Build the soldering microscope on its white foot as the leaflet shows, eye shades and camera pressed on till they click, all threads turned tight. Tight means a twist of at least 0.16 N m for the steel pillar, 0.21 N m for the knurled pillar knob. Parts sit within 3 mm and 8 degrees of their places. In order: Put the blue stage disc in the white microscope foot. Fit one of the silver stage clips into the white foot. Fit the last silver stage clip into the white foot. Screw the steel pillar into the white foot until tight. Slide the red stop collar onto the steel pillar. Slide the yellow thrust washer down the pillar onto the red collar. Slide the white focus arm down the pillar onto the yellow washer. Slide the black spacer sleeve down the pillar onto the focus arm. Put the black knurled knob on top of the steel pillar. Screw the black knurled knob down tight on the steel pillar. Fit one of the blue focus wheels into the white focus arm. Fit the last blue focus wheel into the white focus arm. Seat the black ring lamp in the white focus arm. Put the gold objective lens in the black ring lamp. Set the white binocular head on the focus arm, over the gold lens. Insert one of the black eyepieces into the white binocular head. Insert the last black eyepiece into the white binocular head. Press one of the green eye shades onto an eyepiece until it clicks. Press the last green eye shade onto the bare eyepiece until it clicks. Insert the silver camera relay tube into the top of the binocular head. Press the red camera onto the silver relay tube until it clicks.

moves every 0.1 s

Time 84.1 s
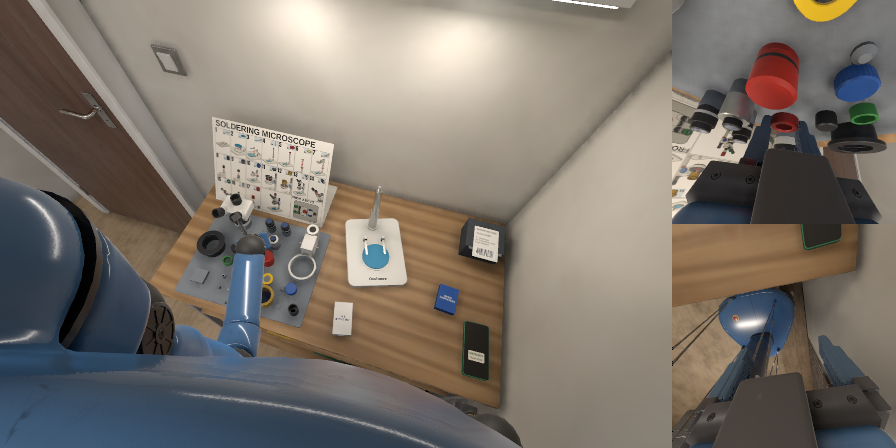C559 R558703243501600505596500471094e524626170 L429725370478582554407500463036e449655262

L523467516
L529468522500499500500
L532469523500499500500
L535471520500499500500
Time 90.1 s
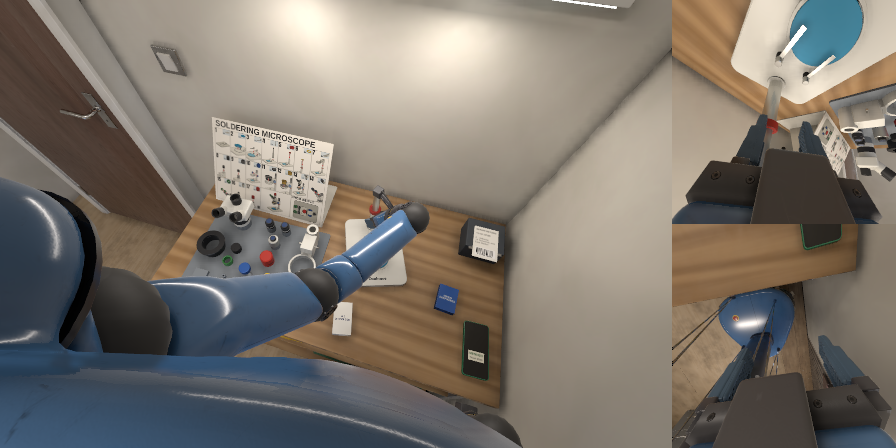C559 R558703243501600505596500471094e524626170 L525705376472583549415501448047e486640296

L471500478499483498500
L469501481498482498500
L470501481498482499500
L471501481499482499500
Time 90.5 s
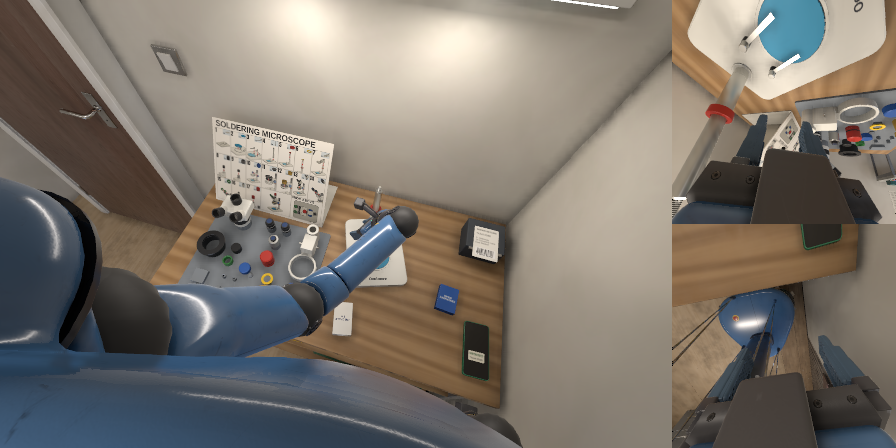C559 R558703243501600505596500471094e524626169 L512706367462585538432502427047e479645290

L471502481499482499500
L472502483499482499500
L473503485499482499503
L474504487499482500500
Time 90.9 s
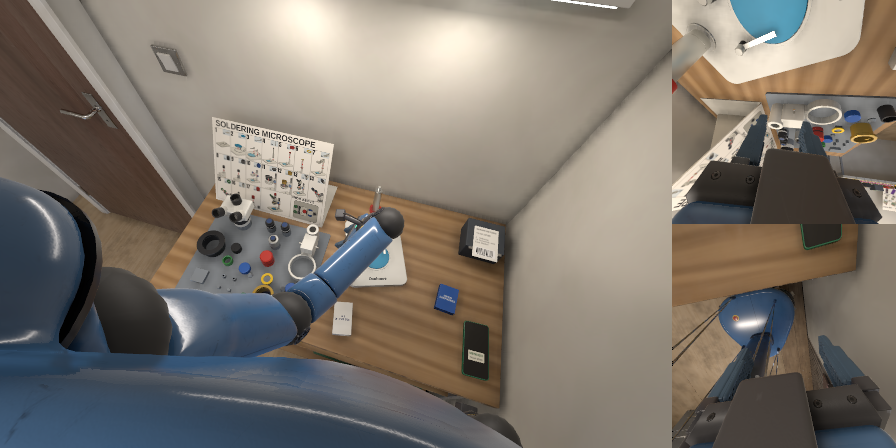C559 R558703243501600505596500471094e524626170 L500707360455586525455503411047e473648287

L475505488499482501500
L476505490499482501500
L477505491499482501500
L477506491499482501500
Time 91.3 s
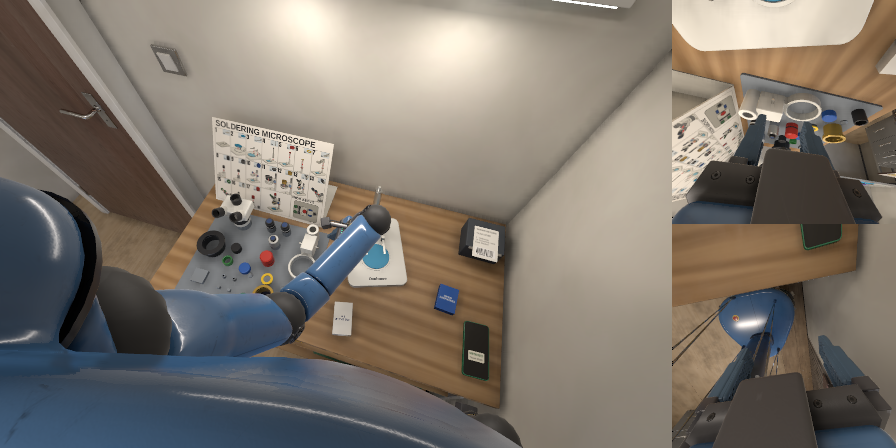C559 R558703243501600505596500471094e524626170 L489709355449586510482501402050e470648287

L478506491499482501500
L478506492499482501500
L478506492499482501500
L478506491499483502500
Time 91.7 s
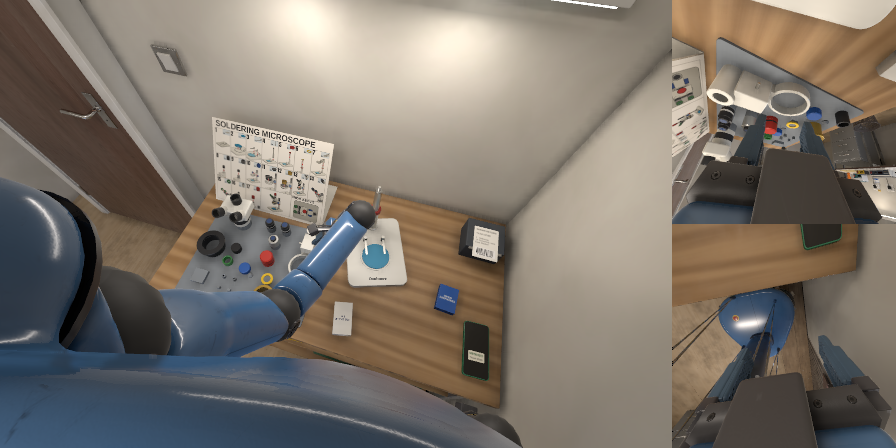C559 R558703243501600505596500471094e524626170 L479712351447585495510500400050e468649288

L478506491499483502500
L479506491499482501500
L479506492499482501500
L479506492499483501500
